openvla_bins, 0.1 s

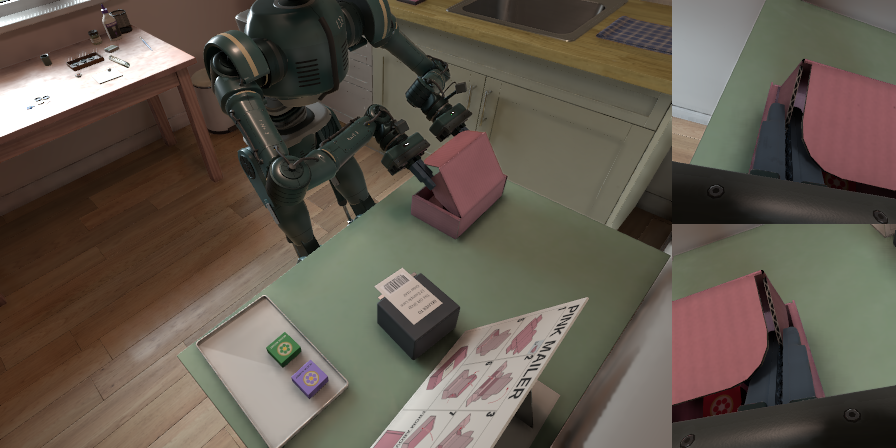R 227 -97 1008, 62 76 -19, -76 52 -39, 2. L 363 -195 1092, 68 72 -16, -68 52 -52, 2. Base. Camera 783, -7 -70 -71

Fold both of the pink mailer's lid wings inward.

128 131 132 115 128 122 0 128 130 133 122 140 124 0 128 128 128
